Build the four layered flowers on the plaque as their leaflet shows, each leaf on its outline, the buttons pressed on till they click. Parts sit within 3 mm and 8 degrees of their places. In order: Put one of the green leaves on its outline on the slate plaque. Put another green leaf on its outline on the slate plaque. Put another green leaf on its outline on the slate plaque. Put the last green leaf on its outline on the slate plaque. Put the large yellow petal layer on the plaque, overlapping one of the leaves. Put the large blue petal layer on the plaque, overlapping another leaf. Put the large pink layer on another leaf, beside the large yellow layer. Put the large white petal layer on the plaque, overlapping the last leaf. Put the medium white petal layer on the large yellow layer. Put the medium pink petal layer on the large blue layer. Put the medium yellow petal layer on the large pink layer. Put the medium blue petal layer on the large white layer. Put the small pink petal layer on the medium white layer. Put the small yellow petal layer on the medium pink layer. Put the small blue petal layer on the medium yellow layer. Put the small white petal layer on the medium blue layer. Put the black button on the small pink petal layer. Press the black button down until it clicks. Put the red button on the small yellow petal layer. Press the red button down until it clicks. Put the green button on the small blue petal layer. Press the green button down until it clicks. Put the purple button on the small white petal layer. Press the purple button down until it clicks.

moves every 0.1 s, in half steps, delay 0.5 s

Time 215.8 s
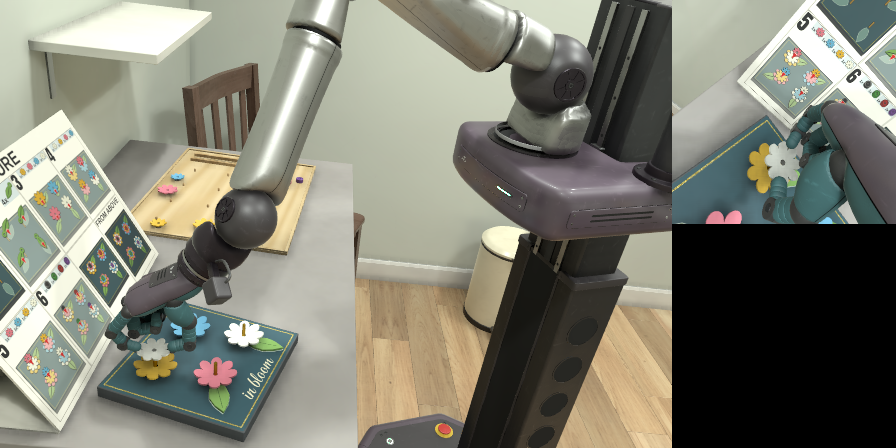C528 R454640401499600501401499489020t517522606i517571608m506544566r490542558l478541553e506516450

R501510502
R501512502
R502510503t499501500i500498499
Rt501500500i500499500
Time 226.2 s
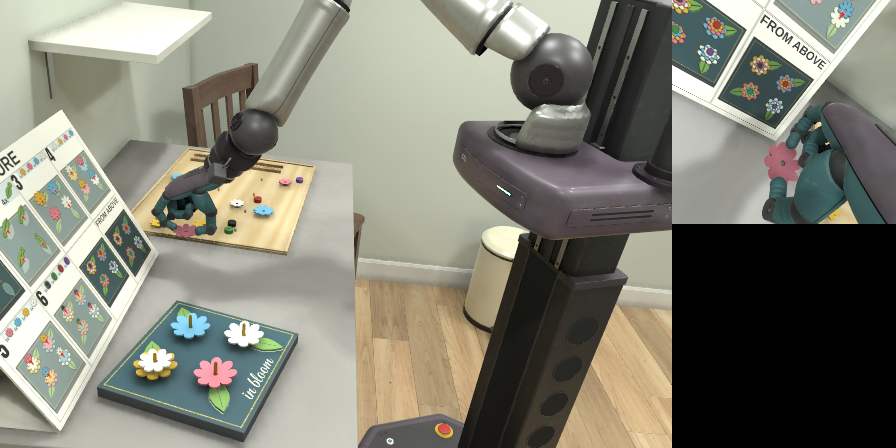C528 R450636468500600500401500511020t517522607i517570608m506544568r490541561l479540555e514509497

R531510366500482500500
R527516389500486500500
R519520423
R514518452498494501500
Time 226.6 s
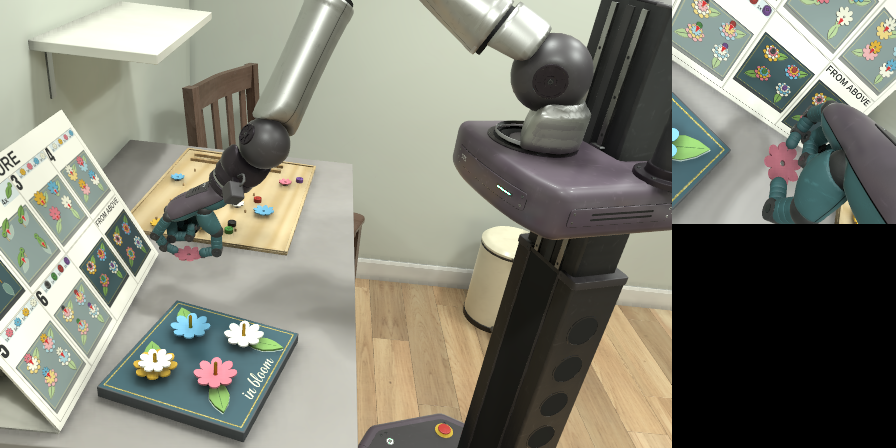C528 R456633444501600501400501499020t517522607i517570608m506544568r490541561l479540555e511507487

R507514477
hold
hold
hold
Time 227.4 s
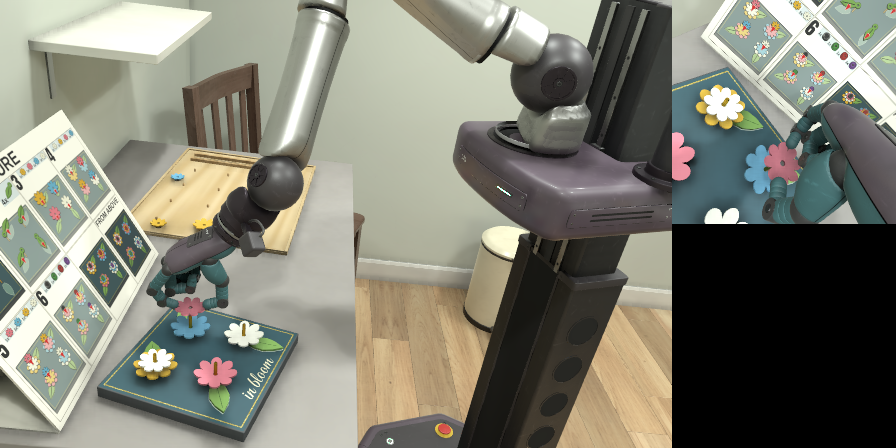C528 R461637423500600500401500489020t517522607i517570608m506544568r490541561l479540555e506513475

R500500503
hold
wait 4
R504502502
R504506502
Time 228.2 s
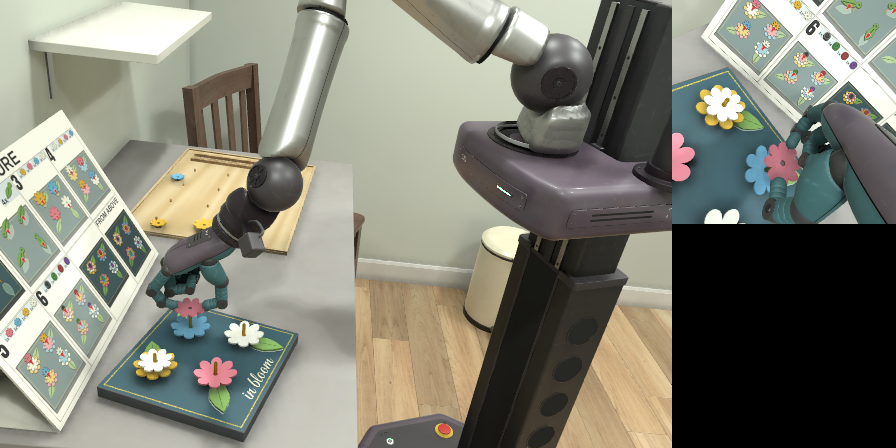C528 R461638423500600500401500489020t517522607i517570608m506544568r490541561l479540555e506513475

R504510502
R501512502
R501514502
R501514502
R503514500
R503514500
R503514500
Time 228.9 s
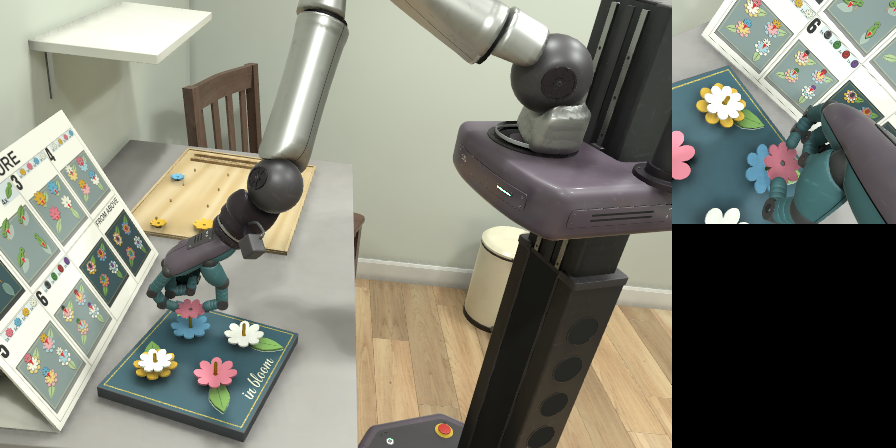C528 R461639423500600500401500489020t517522607i517570608m506544568r490541561l479540555e505514475

R501514502
R501514502
R501512502t500502499i500497499
Rt500501500i500499500
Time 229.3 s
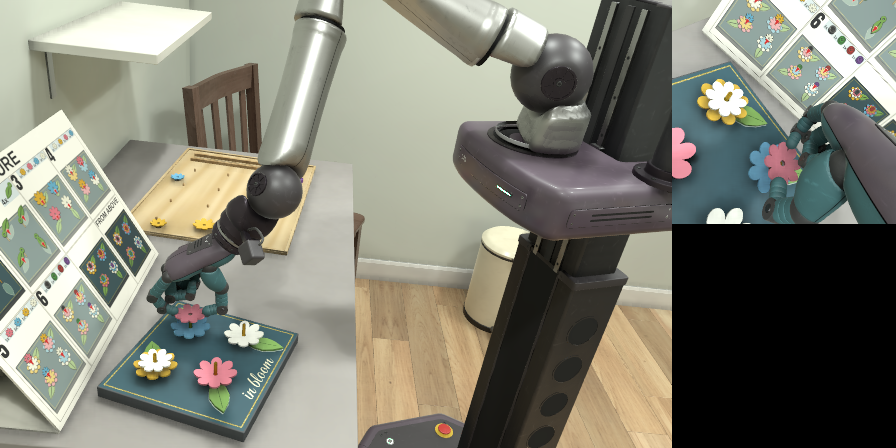C528 R461641423500600500401500489020t517522607i517570608m506544568r490541561l479540555e504516475

Rt500498500i500502500
Rt499496501i500504500
Rt498494501i499507500m500500501r500500501l500500501
Rt499496500m500500503r500500502l500500502
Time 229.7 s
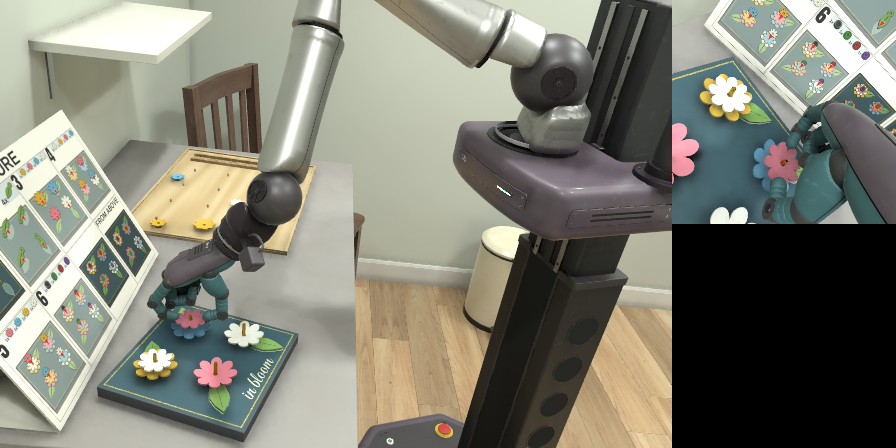C528 R461644423500600500401500489020t517522607i517570608m506544568r490541561l479540555e504518475

Rm500500504r500499503l500499503
Rt501500499i500500499m500500504r500499503
Rm500500503r500500502l500499502
Rr500500502
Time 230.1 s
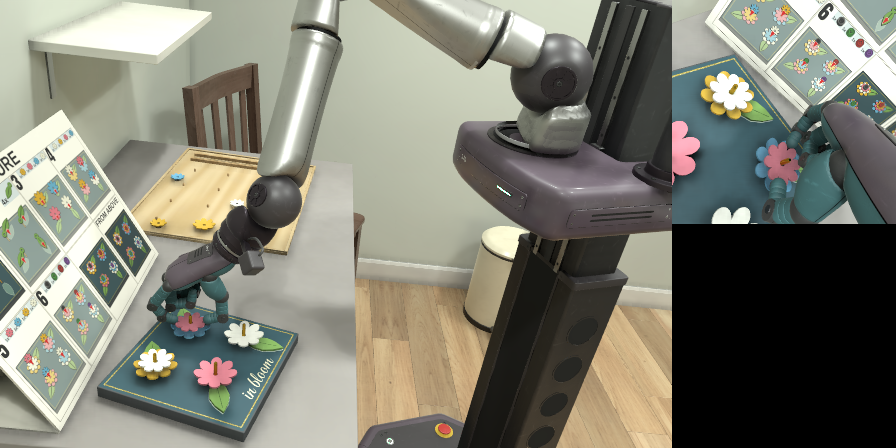C528 R461644423500600500401500489024t517519607i517573608m506544568r490541561l479540555e503519475

hold
Rl501500501
hold
hold
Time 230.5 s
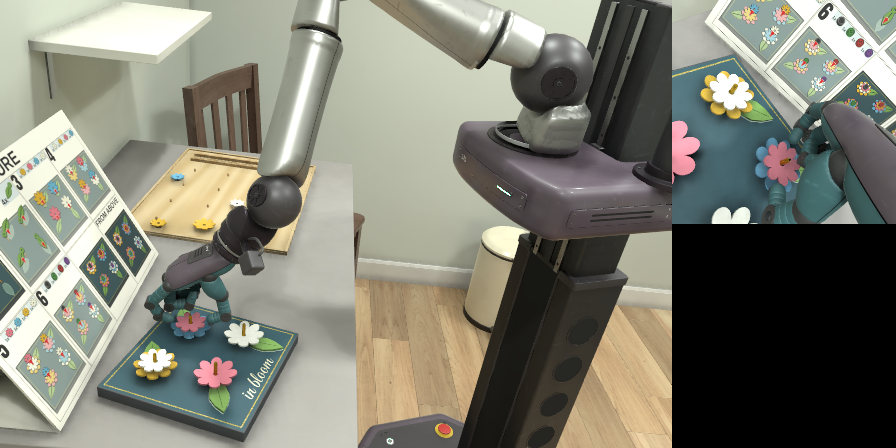C528 R461644423500600500401500489029t517516607i516577607m506544574r490540565l478539559e503519475

R501484502e504490505
R501468504e509476506
R499452518500498500500e519456518
R497444540500492500500e527446532
R492450576500486500500e533448560
R486462611500482500500e538458587
R484478638500478500500e541474604
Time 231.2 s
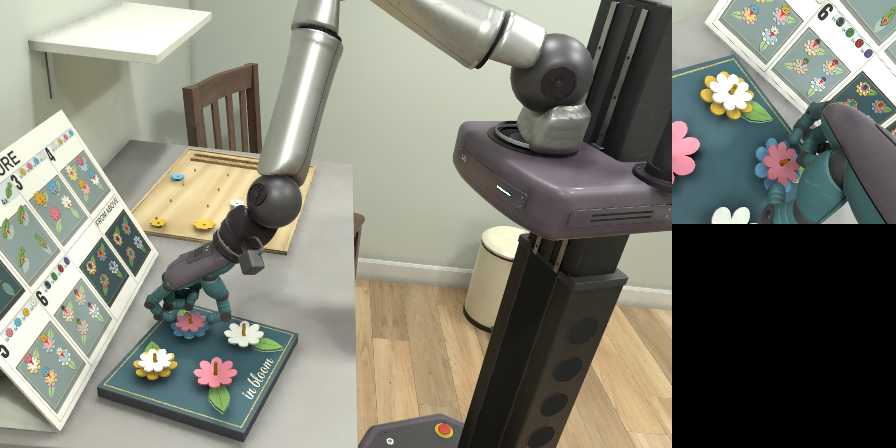C528 R461642423500600500401500489029t517516607i516577607m506544574r490540566l479539560e504518476

R481490650499474498500e545490619
R482502654500472500500e547510625
R483514653500472500500e549524624
R483526650500472500500e547544622
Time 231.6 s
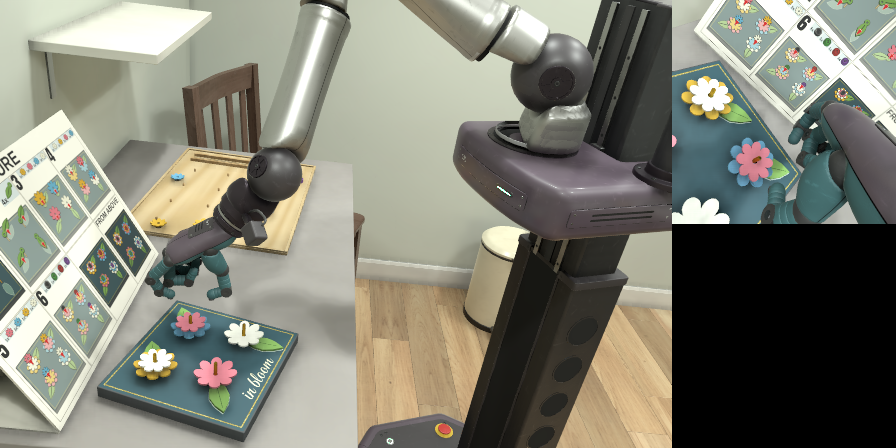C528 R459635435500600500402500482029t517516607i516577607m506544574r490540566l479539560e508510483

R482534649500470500500e549550614
R482538649500470500500
R482536649500470500500
R483528650500472500500
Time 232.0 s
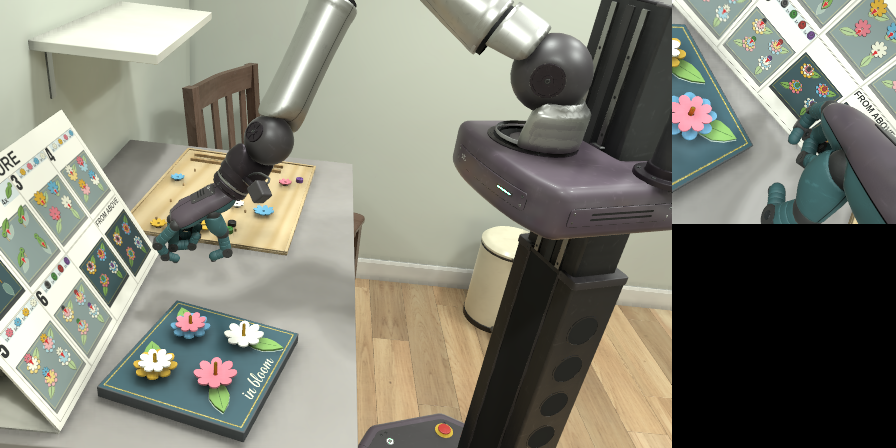C528 R456635458500600500405500468029t517516607i516577607m506544574r490540566l479539560e515510502

R485516649500474500500
R485510639500478500500e541546557
R487506622498482501500e530542543
R492508592498486501500e516538528
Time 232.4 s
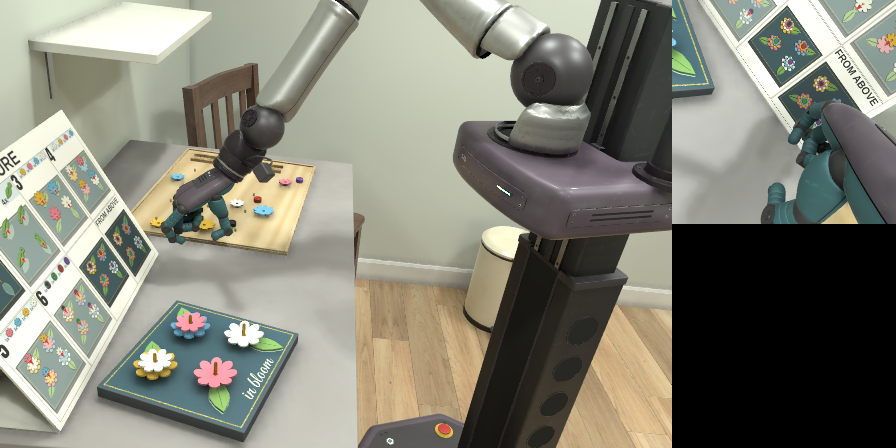C528 R453640478500600500411500455029t517516607i516577607m506544574r490540566l479539560e523518519

R494508562500490500500e510528517
R498506534e504518509
R499502516e500510503
Re502504503
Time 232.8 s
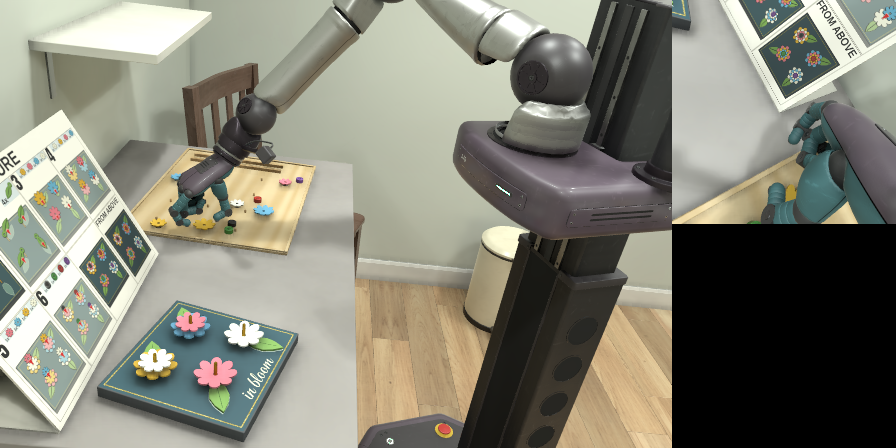C528 R450643502500600500418500443029t517516607i516577607m506544574r490540566l479539560e529526529

hold
hold
hold
R502510499
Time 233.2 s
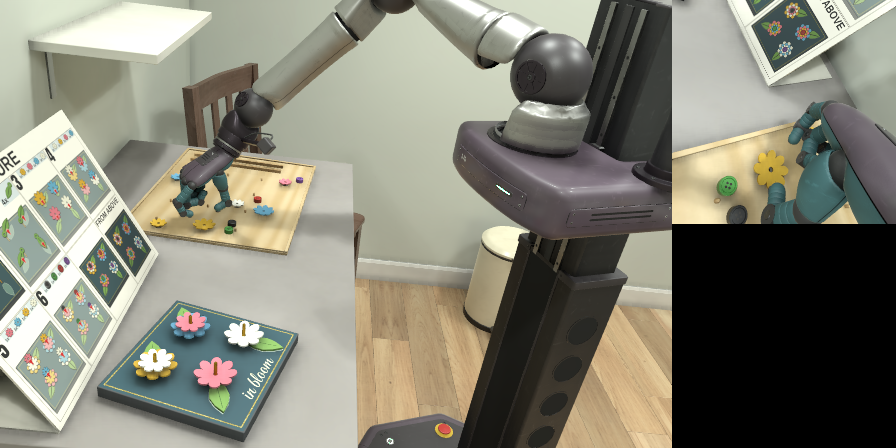C528 R449644508500600500420500440029t517516607i516577607m506544574r490540566l479539560e531529531

R502520499
R503532498498500501500
R502534499
R503528498
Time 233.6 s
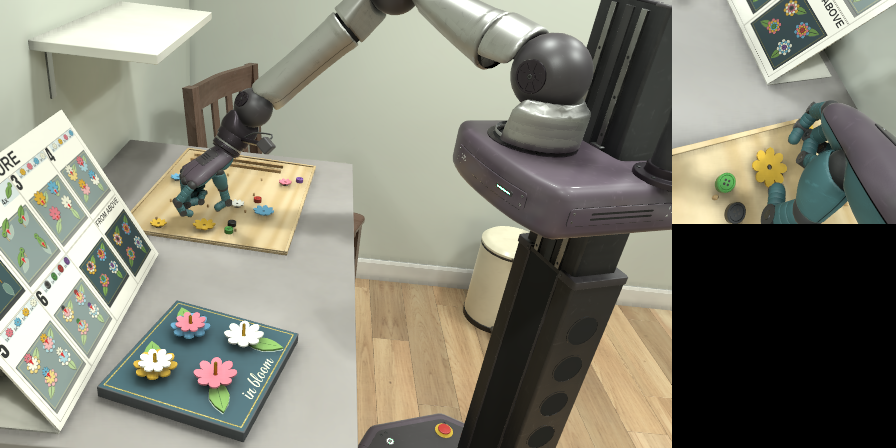C528 R449644509500600500420500440029t517516607i516577607m506544574r490540566l479539560e531530531

R502518499501500502500
hold
R502504499
hold
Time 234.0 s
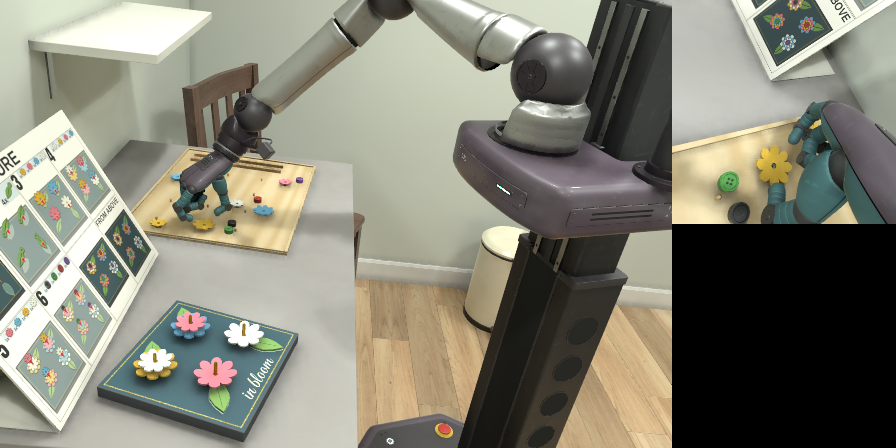C528 R449649508500600500420500440029t517516607i516577607m506544574r490540566l479539560e530534532

Rt500505499i500495500
hold
Rt500505500
Rt500503500i500495500
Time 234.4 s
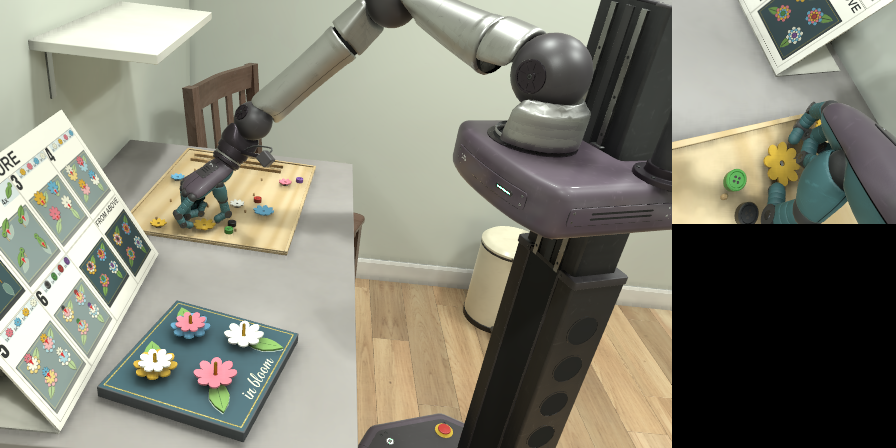C528 R449651508500600500420500440029t517516607i516577607m506544574r490540566l479539560e530536532

Rt500498500i501495500
Rt500499500i500498500
Rt500502499i500498499m500500497r500500497l500500498
Rt500504499
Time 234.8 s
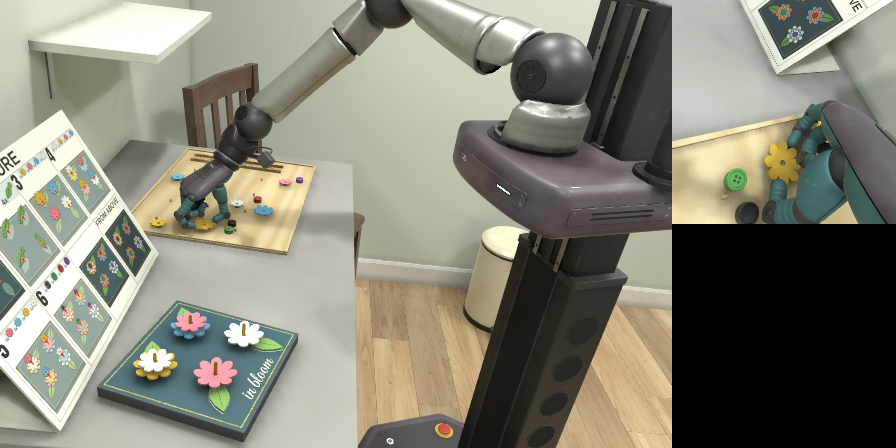C528 R449651508500600500420500440022t516521606i517572607m506544574r490540566l479539560e530536532

Rt500505499i500497499m500500497r500500497l501500497
Rm500500497r500500497l501500497
Rm500500497r500500497
Rm500500497r500500497l500500498
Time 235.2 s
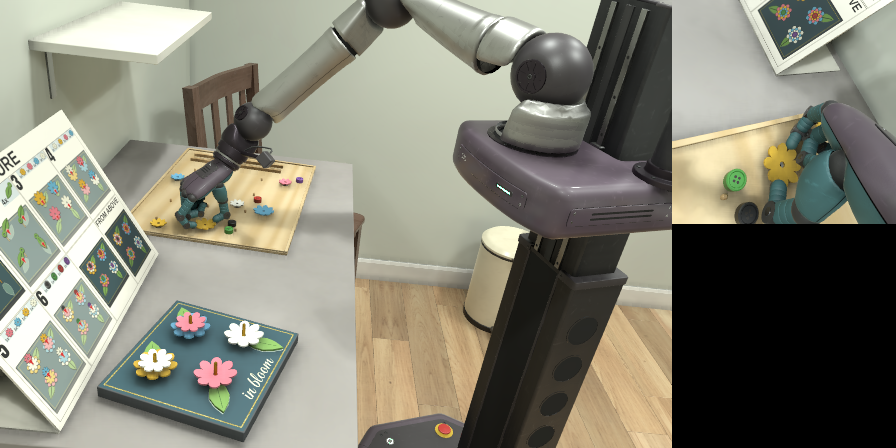C528 R449651508500600500420500440022t517520606i517570608m506544573r490540566l479539559e530536532

Rm500500497r500501498l500501498
Ri501495499m500500497r500501498
Rm500501498
Rr499501499l500501499
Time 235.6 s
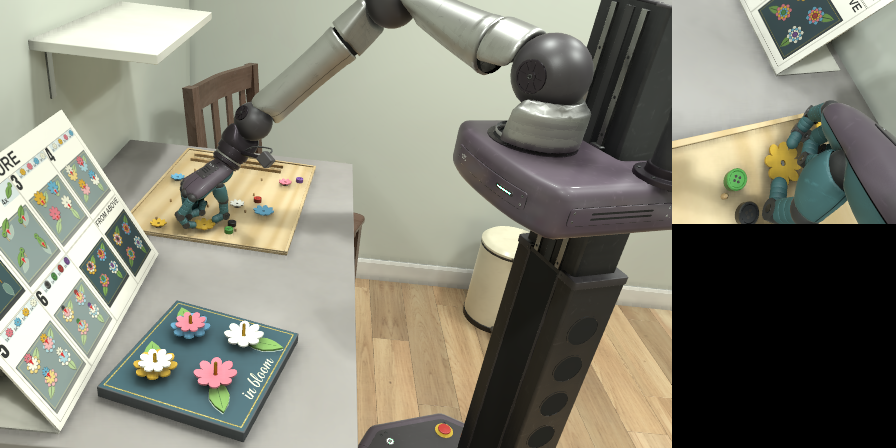C528 R449651508500600500420500440020t517522606i517570607m506544569r490540561l479539556e530536532

Rm500500501
R502498499r500501500l500500501
R502484499m500499502r500500501
R504470495
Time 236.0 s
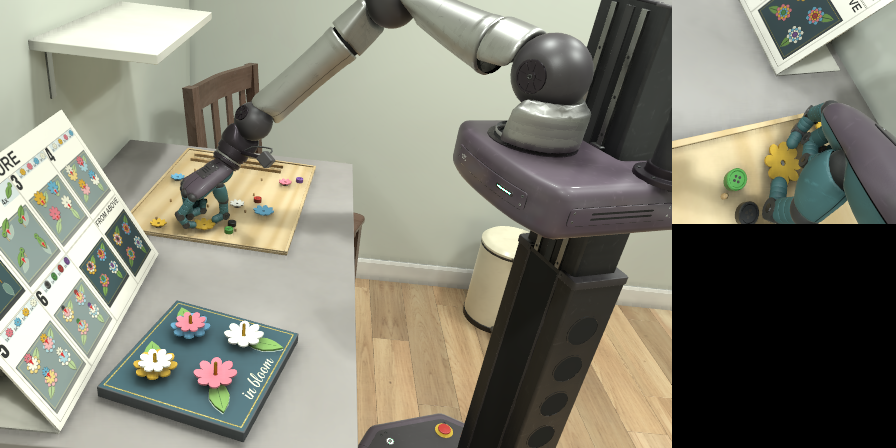C528 R449651508500600500420500440020t517522606i517570608m506544566r490541559l479541553e530536532

R509456473500498500500
R517452442500496500500m500501499r500501499l500500499
R525460403500494500500i500496498
R529470375500492500500
R534476359500490500500m500500499
R535474353500490500500
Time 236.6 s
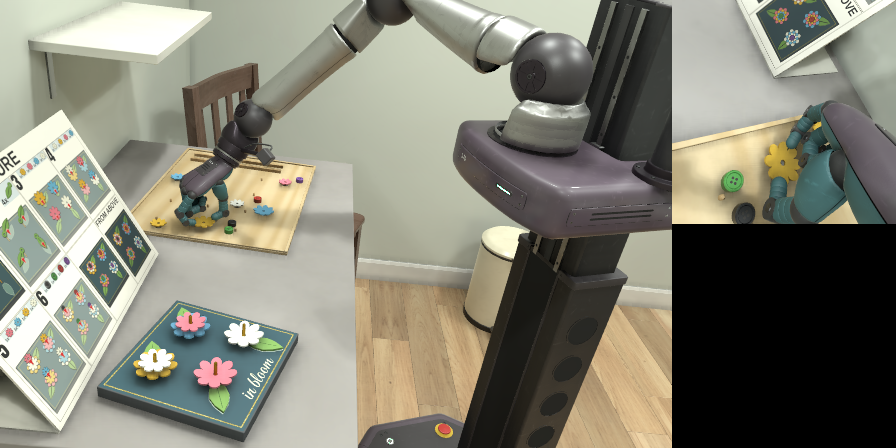C528 R449647507500600500420500440020t517522606i517570608m506543567r490541560l478540554e531533532

R537468354500490500500
R537460354499490498500
R536460355499490498500
R537462354500488500500i501495499r500500499
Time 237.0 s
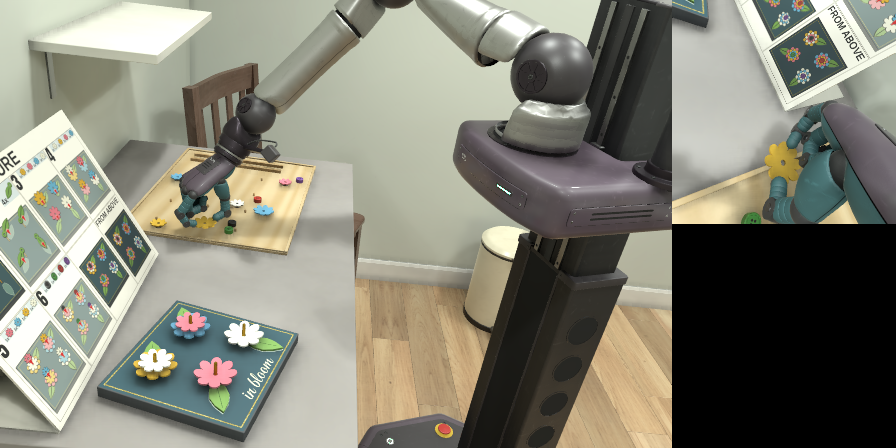C528 R453642488500600500423500436020t517522606i517571608m506544566r490542559l478540553e529525528

R536472352498488501500
R538482351498488501500
R537492349500490500500
R537496349500490500500
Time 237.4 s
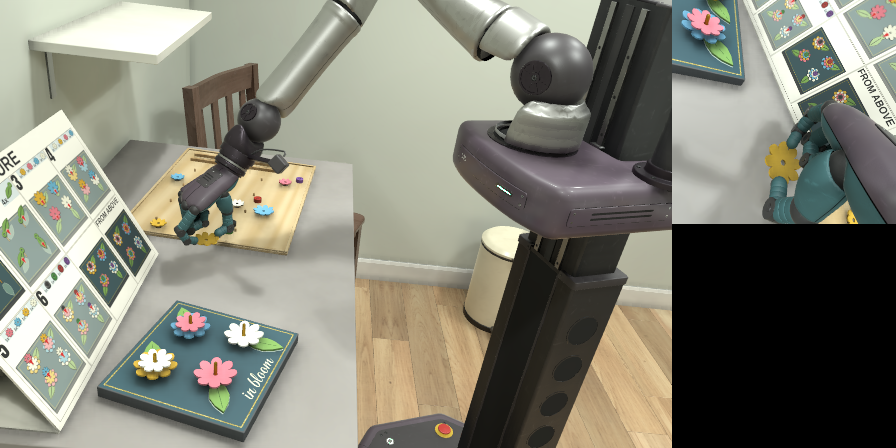C528 R459637466500600500426500432020t517522606i517571608m506544566r490542559l478540553e523517519

R537498349500490500500
R537498349500490500500e458496394
R538500351500490500500e462498391
R537502354500490500500e467502387
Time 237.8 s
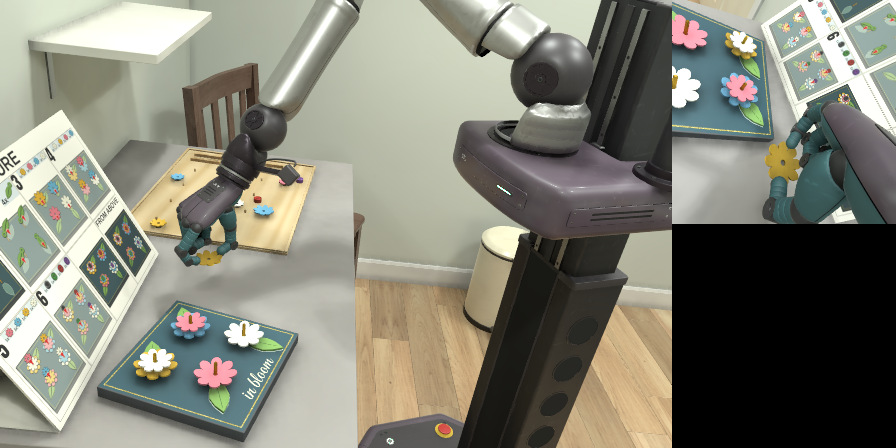C528 R463634446500600500430500428020t517522606i517571608m506544566r490542558l478540553e517512507

R534508366500492500500e471506389
R529512383498492501500e477510400
R523516415e482516426
R515516444e487518452
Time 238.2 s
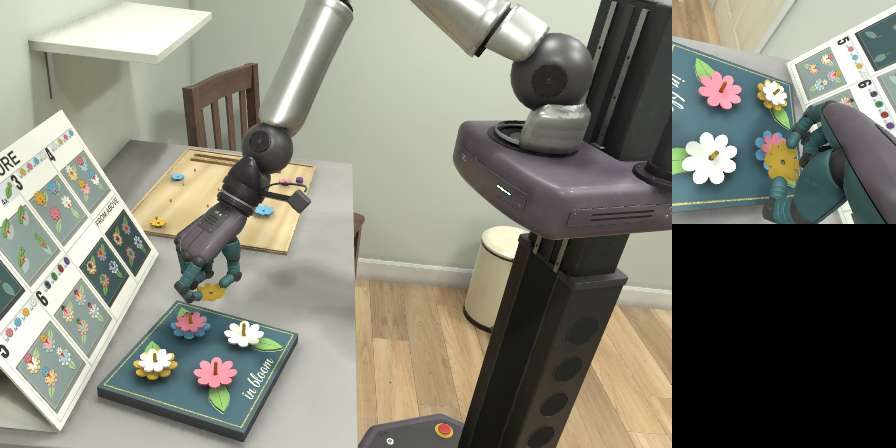C528 R469634422500600500434500425020t517522606i517571608m506544566r490542558l478540553e510511490

R508512471e492516476
Re494512489
hold
R502500499500500500500
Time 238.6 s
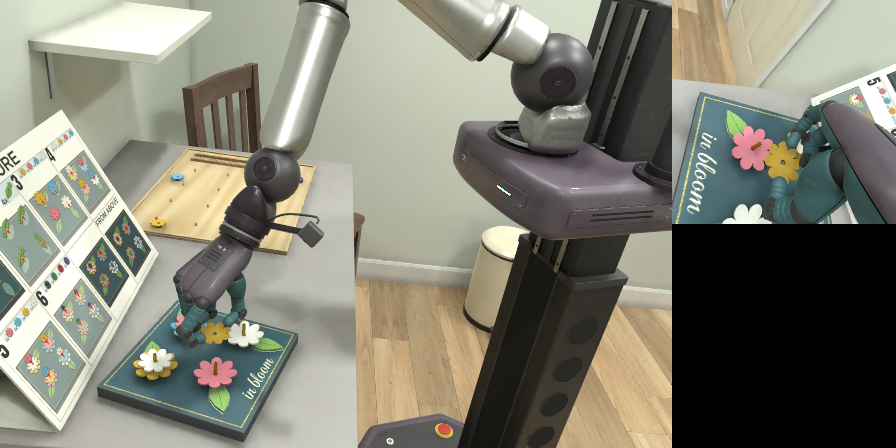C528 R473636403500600500437500422020t517522606i517571608m506544566r490542558l478540553e506512474

R501500502
hold
hold
hold
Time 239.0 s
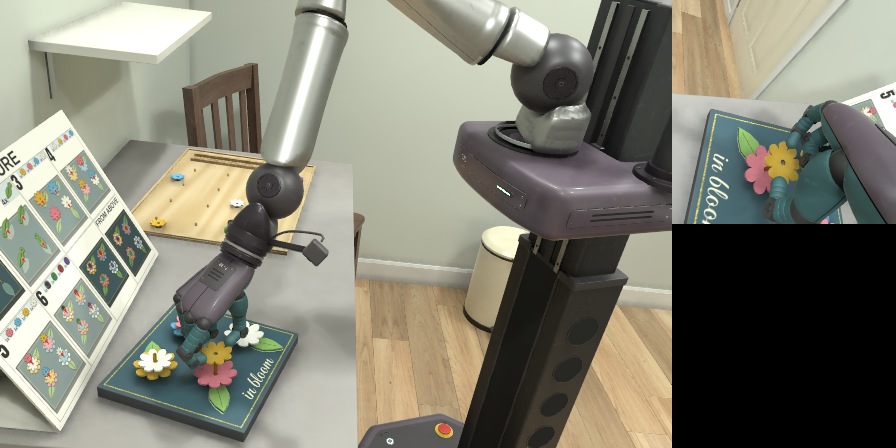C528 R474637399500600499438499422020t517522606i517571608m506544566r490542558l478540553e505514471

R501502502
R503504500
R503508500
R501510502
R501512502
R501514502
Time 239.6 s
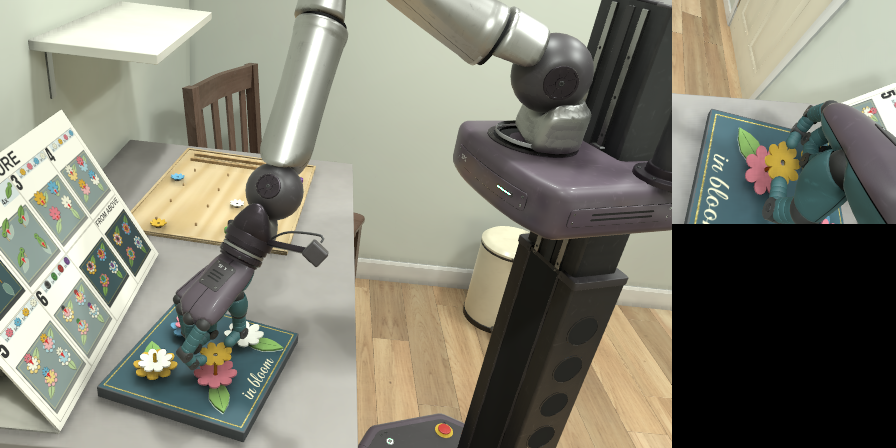C528 R474638399500600500438500422020t517522606i517571608m506544566r490542558l478540553e505514471

R501514502
R503516500
R501514502
R503514500
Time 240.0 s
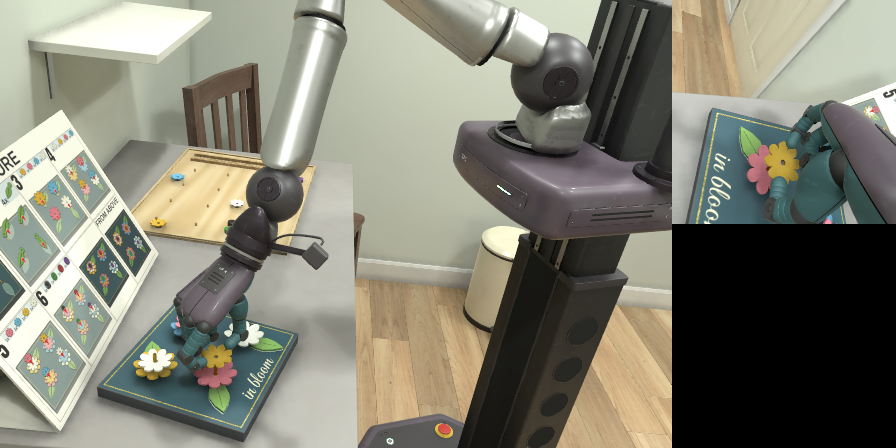C528 R474639399500600500438500422020t517522606i517571608m506544566r490542558l478540553e504515471

R501514502
R501514502t500502500i500496499
Rt500501500i500499500
R501504502t500499500i500501500
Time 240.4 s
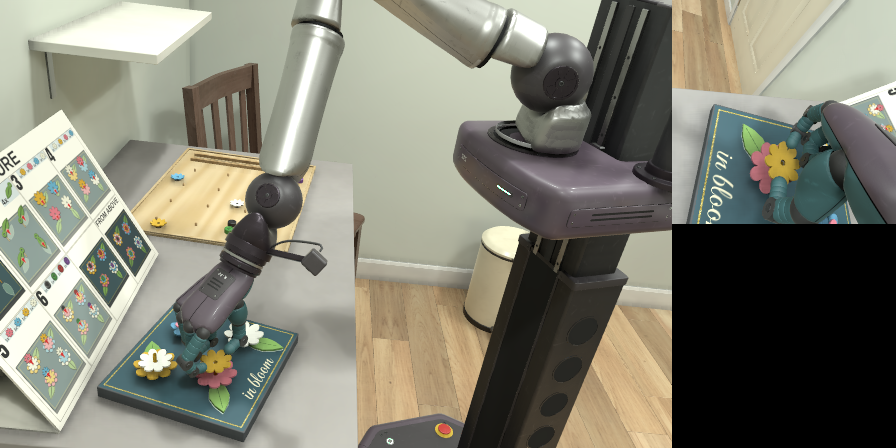C528 R474641399500600500438500422020t517522606i517571608m506544566r490542558l478540553e503518472

Rt500496500i500503500
Rt498495501i500505500
Rt499495500i499506499m500499504r500500502l500499502
Rm500500506r500500504l501498503
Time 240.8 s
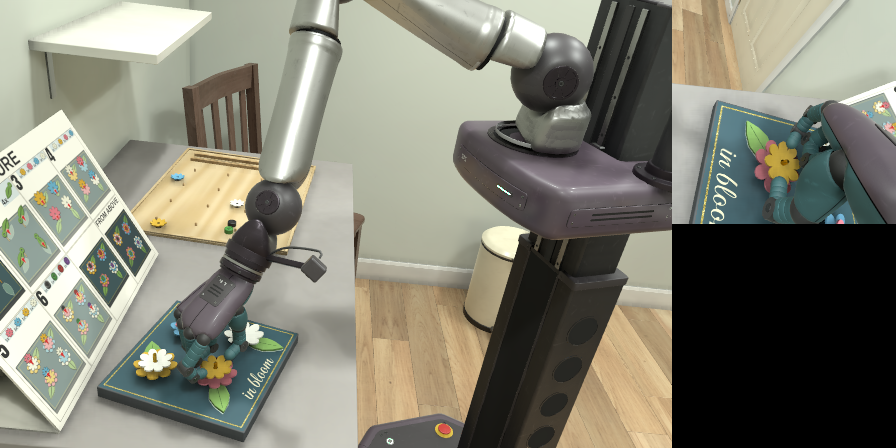C528 R474644399500600500438500422020t517522607i517570608m506544566r490542558l478540553e503520472

Rt500499499i499502499m500500506r500499504l501498503
Rm500500505r500500503l501499503
Rr500500502
Rr500500502
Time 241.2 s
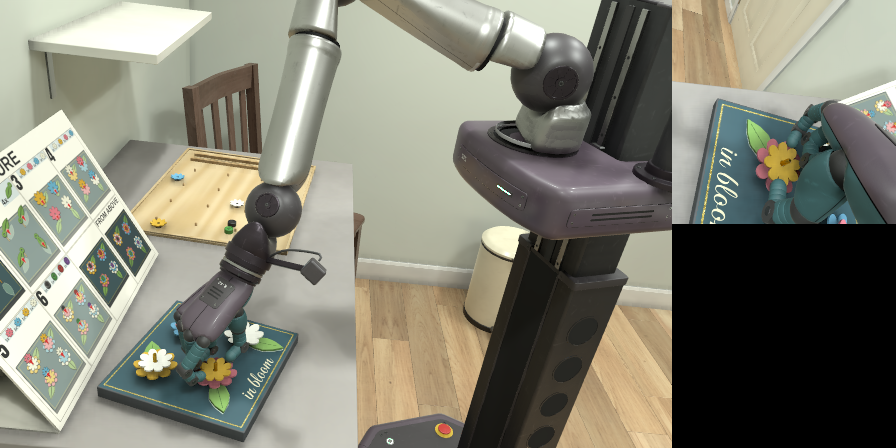C528 R474644399500600500438500422026t516518607i517574608m506544566r490542558l478540553e502520472

Rr500500502l500500501
hold
Rr500499501l500501501
Rr500499501
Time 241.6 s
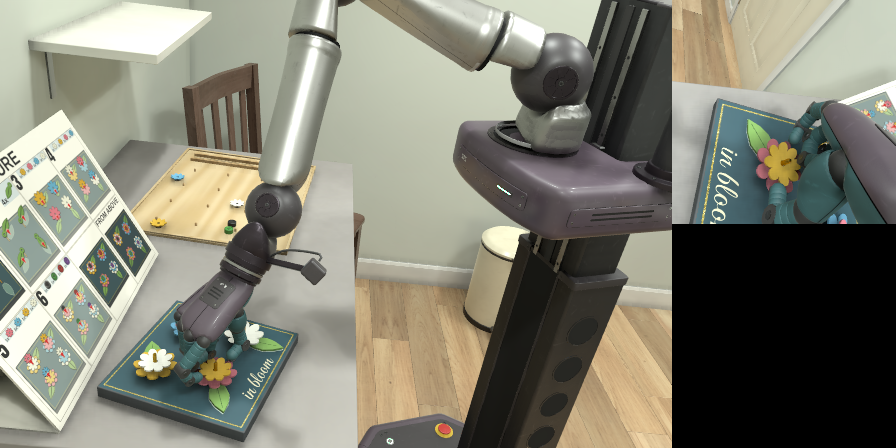C528 R474644399500600500438500422029t516517607i516577607m506543574r490541563l479538558e502520472

R501496502l500501501
R501484502r500499501
R502470503r500500501
R502454519500502500500
R503444540500506500500
R504450578500510500500e528454567
R505462609500514500500e532466596
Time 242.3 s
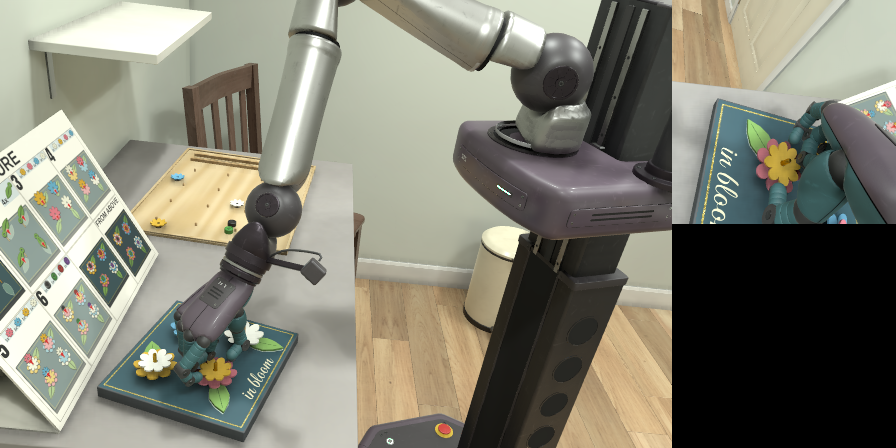C528 R474643399500600500438500422029t516517607i516577607m506544574r490540566l479539559e503520472

R504478635500516500500e535482619
R505488646500518500500e541490624
R505494649500518500500e547496625
R505498649500520500500e552500621
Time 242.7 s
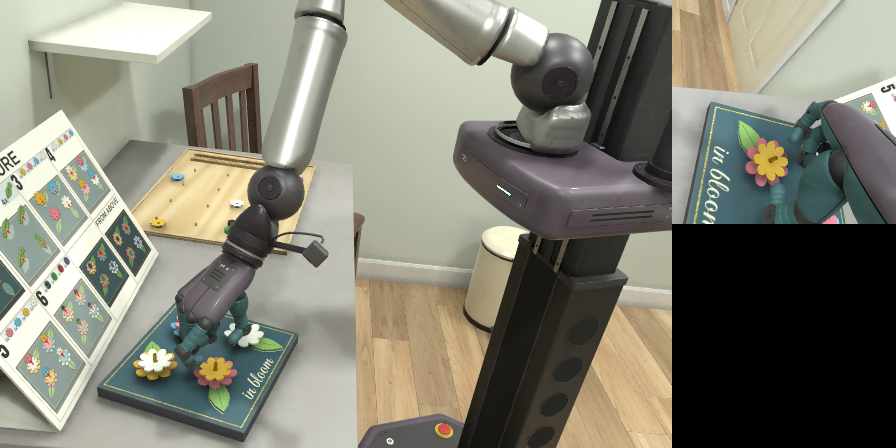C528 R474636404500600500436499423029t516517607i516577607m506544574r490540566l479539559e506513475

R506498651500520500500e560498615
R506500651502520499500e566504613
R506504651502522499500e570506605
R507510648502522499500e570512600
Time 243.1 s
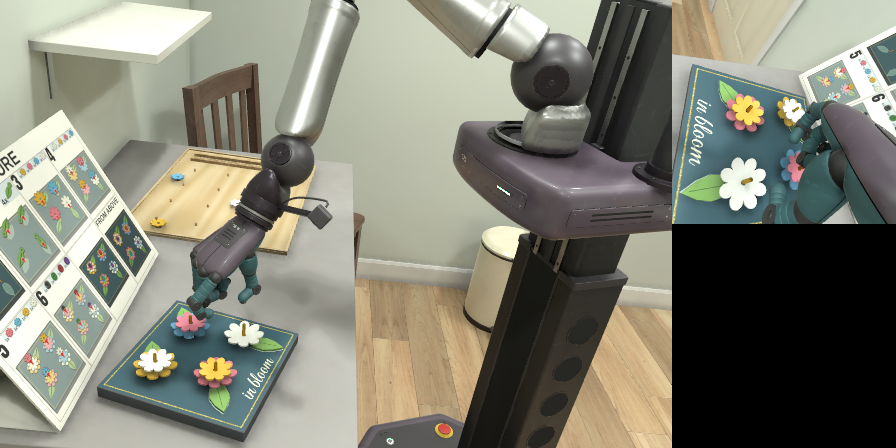C528 R475634425499600500429499429029t516517607i516577607m506544574r490540566l479539559e512510494

R507522648500522500500e570522592
R505530646500522500500e569530588
R505532646500522500500
R505530646500522500500
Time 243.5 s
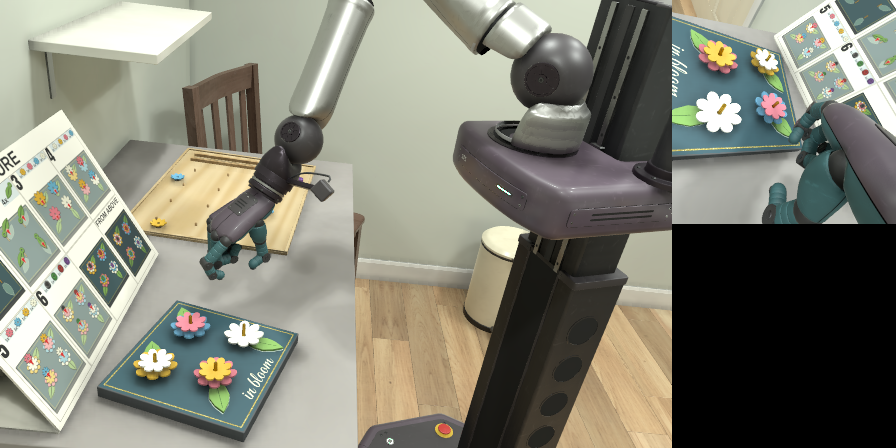C528 R475634448500600500422500438029t516517607i516577607m506544574r490540566l479539559e521511513

R507524648501522502500
R507520648501522502500
R507516648503520500500
R507514648502520499500
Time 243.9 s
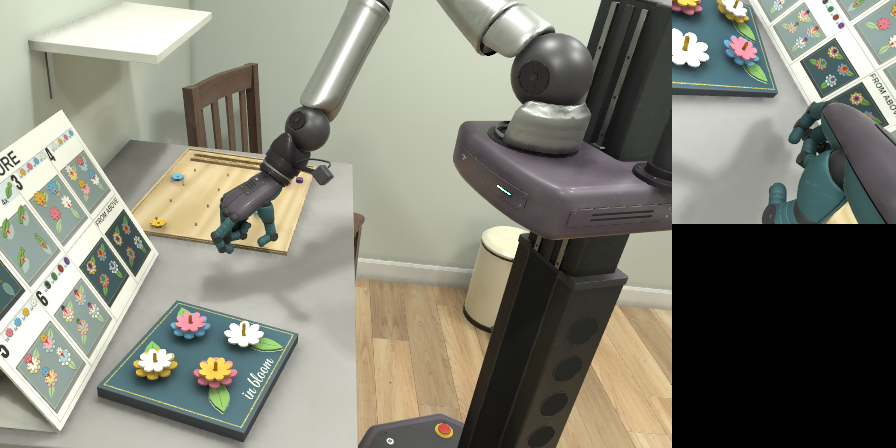C528 R476638471500600500415500447029t516517607i516577607m506544574r490540566l479539559e532515527

R507510648502520499500
R507506648500518500500
R507504635500516500500
R507504618500514500500
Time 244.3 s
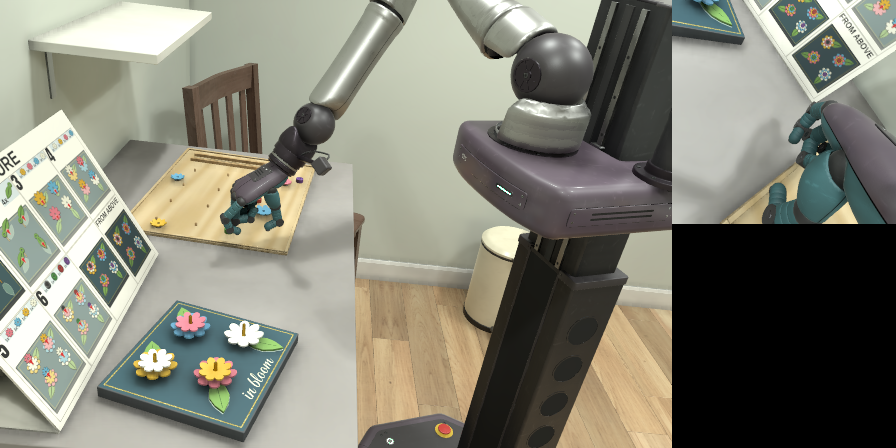C528 R476642497500600500409500459029t516517607i516577607m506544574r490540566l479539559e544519537

R504506588
R503506560501508502500
R501504532
hold
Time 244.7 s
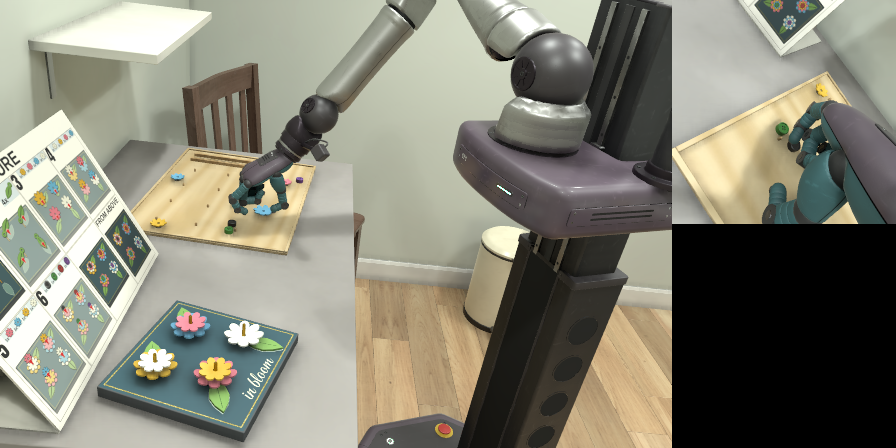C528 R477643517500600500406500467029t516517607i516577607m506544574r490540566l479539559e554522543

hold
hold
hold
hold
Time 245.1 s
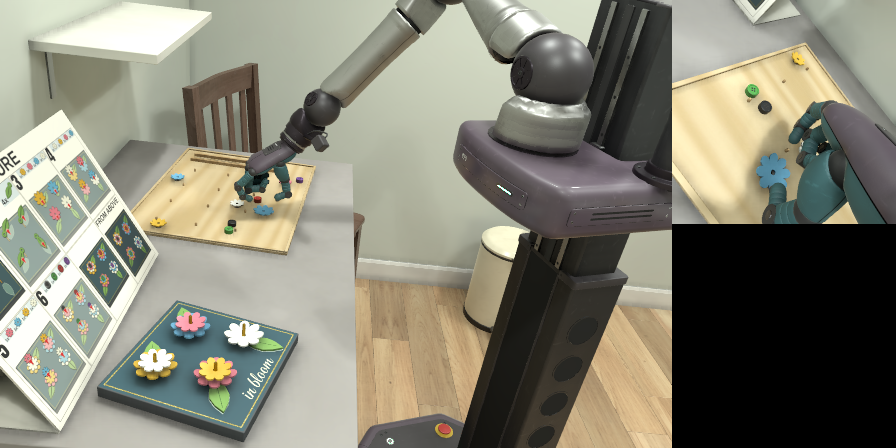C528 R477644529500600500404500471029t516517607i516577607m506544574r490540566l479539559e559525546

hold
R502498496
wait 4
R502510499499498498500
R500520497
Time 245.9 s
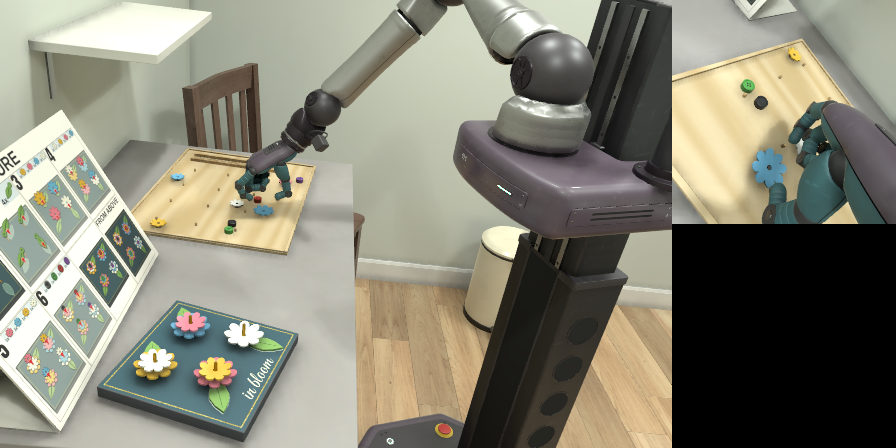C528 R477644530499600501404500472029t516517607i516577607m506544574r490540566l479539559e559525546

R502532499
R502534499
R502530499
R502520499
hold
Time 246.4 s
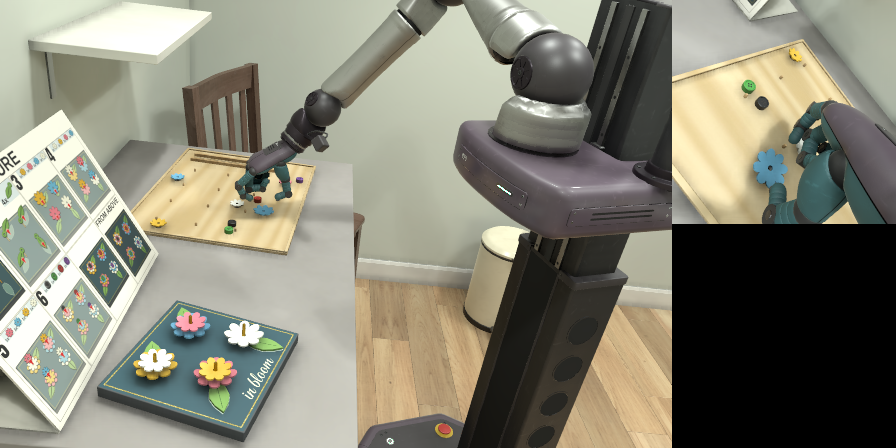C528 R477646530500600500404500471029t516517607i516577607m506544574r490540566l479539559e558526546

R502504499
hold
Rt501505500i501495500
hold
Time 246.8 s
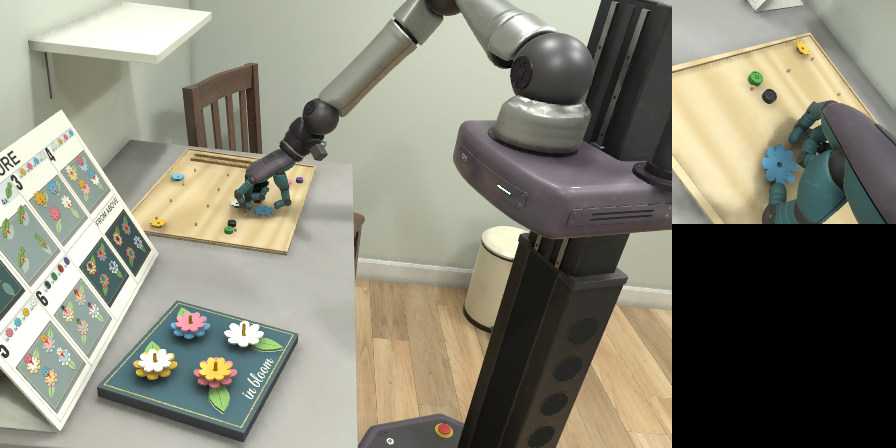C528 R477650530500600500404500471029t516517607i516577607m506544574r490540566l479539559e558530547

hold
Rt500503500i500495500
Rt500502500i500495500
Rt500499500i499500500
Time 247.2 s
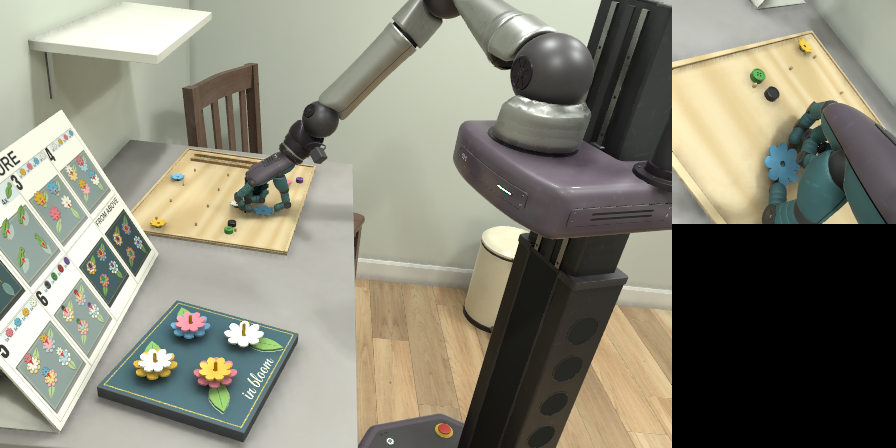C528 R477651530500600500404500471026t516519607i516575607m506544574r490540566l479539559e558531547

R502500499t500500499i500498499r500500499
Rt500504498i501495498m500500497r500500497l500500497
Rt500504499l501500497
Rt500506498i501493498m500500497r500500497
